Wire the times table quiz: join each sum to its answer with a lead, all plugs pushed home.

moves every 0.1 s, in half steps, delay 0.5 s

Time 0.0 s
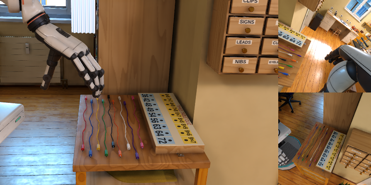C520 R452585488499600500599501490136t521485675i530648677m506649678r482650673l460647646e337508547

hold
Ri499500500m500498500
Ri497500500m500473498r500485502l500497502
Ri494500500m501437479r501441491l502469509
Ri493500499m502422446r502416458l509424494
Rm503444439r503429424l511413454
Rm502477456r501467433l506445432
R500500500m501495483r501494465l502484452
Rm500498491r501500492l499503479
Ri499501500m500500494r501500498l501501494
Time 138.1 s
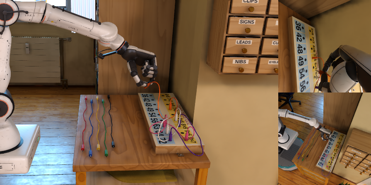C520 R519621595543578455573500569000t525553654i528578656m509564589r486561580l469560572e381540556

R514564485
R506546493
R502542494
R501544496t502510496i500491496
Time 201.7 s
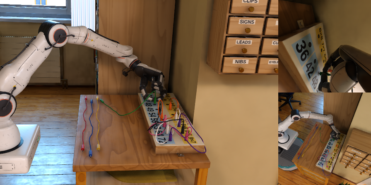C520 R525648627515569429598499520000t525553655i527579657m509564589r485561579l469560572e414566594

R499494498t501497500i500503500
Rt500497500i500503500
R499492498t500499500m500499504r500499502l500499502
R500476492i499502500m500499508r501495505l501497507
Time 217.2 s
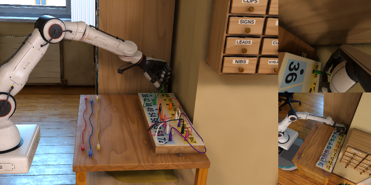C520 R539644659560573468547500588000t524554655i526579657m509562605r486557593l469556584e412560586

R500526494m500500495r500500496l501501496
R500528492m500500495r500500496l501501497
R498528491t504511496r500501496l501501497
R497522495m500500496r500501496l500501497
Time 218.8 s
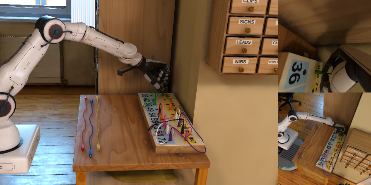C520 R539646658560573469547499588000t522557652i526578657m509562590r486560580l469560573e413560586

R499498496t502492502i499506499m500499508r500497512l501498506
R489486501t502491502i499506500
R480468507t501494502m499500503r500500506l500499502
R472442513502502501500t500498501m499500503l500500502
R470428513501506502500t500501500m500500503l500500502
R471410507504510507500m500500503l500500502
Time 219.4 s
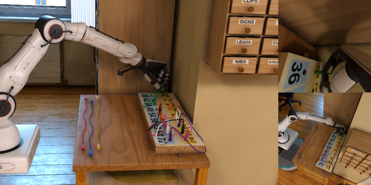C520 R539646658560573469547499588000t523556652i526579656m509562596r486559583l469558576e413560586

R465406501507514514500i500499500m500500503l501499503
R437430494511522520500
R410472489514528524500m500501502
R403494485518534527500
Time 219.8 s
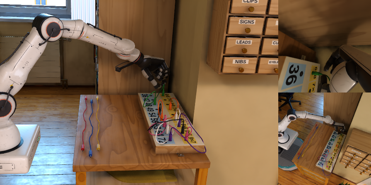C520 R535638660560574469548499588004t525548655i525585656m509561602r486557594l469556581e408557585

R405500484523540531500
R408504482529542532500
R412504481531544531500
R408502480534546529500
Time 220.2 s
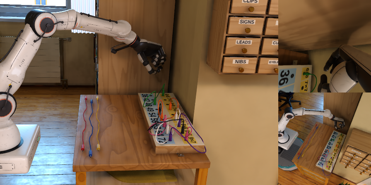C520 R526623661549580467557499582003t525549654i525585657m509561604r486557594l470556584e403553583

R408504480534544527500
R405508477534542521500
R402516479533538517500
R398532480529532514500
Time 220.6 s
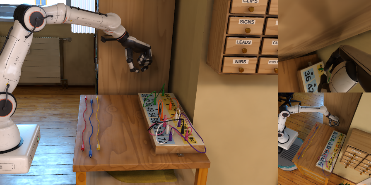C520 R501624657519595475580500560003t525549654i525585657m509562605r486557594l470556584e392546575

R406550480524526510500
R414570482520522509500
R423582484515516506500
R445582490507508504500
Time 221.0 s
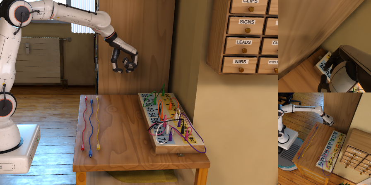C520 R483625655500600495593502535003t525549654i525585657m509562605r486557594l470556584e384542567

R462580494
R478566496
R488548497
R495524497
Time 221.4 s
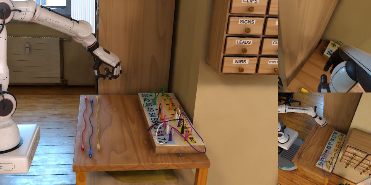C520 R462636652494598517599504515003t525549654i525585657m509562605r486557594l470556584e372539555

hold
hold
hold
R500500500
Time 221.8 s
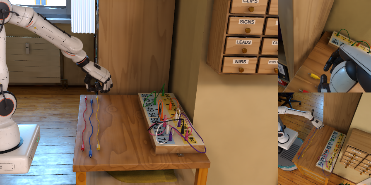C520 R453653651493598520599505512003t525549654i525585657m509562605r486557594l470556584e372539556

R498502506
R497504512
R498510514
R498516514
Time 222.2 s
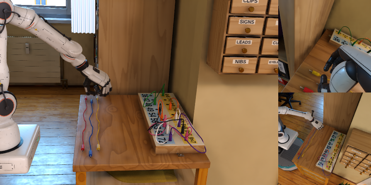C520 R452656651493598520599505512003t525549654i525585657m509562605r486557594l470556584e372539557

R499520510
R498518506
R498518501
R498512499
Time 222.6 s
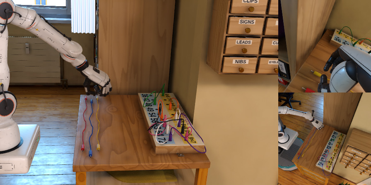C520 R452657653493598520599505512003t525549654i525585657m509562605r486557594l470556584e373539558

R501506498
R501502498t499502500i500497500
Rt500504500i501495500
Rt500504500
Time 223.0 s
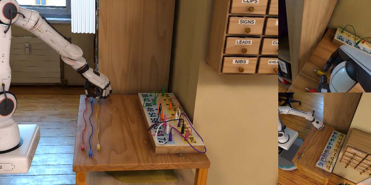C520 R451661655492598520599505512003t525549654i525585657m509562605r486557594l470556584e376540562

Rt500504500i500495500
Rt500499500i500499500
R499500498t500502498i500496497m500500498r500500498l500500499
Rt501506496i502493495m500499495r500500496l500500496
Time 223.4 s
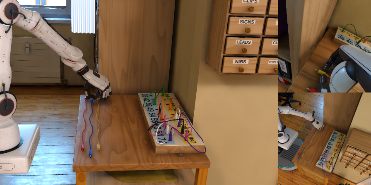C520 R451663655492598520599505512001t524550654i525584657m509562605r486557594l470556584e376540563

Rt501510495i501491495r500500496l501501496
R501500498t501509496m500500495r500500496l501501496
Ri501492496m500500495r500500496l501501496
R501500498r500500496
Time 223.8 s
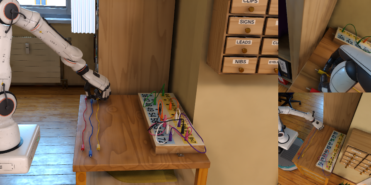C520 R451663655492598520599505512000t524552654i526580657m509562605r486557594l470556584e376540563

Rm500500496r500501496l500501497
Rm500500496r500501496l500501497
hold
R499502498m500500496r500501496l500501497
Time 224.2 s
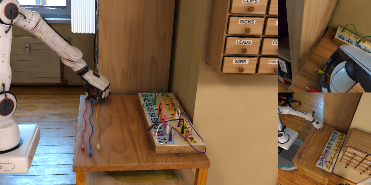C520 R451663655493598520599505512000t525553653i526579656m509562599r486557589l470557580e376540563

hold
Rm500501497r499501497l500501498
hold
Rm500502498r499502498
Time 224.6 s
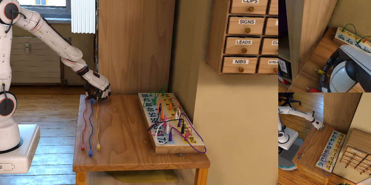C520 R451663655493598520599505512000t525553653i526579656m509562594r486558584l470558575e376540563

R501498498t501510496i502490496
R501482498t501512495i502489495r500502499
R503462497i502488494
R515438489496498499500t501513494
R529426483492494500500i503487493
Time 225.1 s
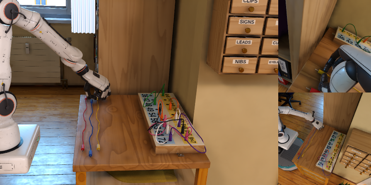C520 R451663655493598520599505512000t525553653i526579656m509563590r486559580l469559572e376540563

R543418476488490499500
R553416472484488498500
R555416471481486495500
R557416471475482493500
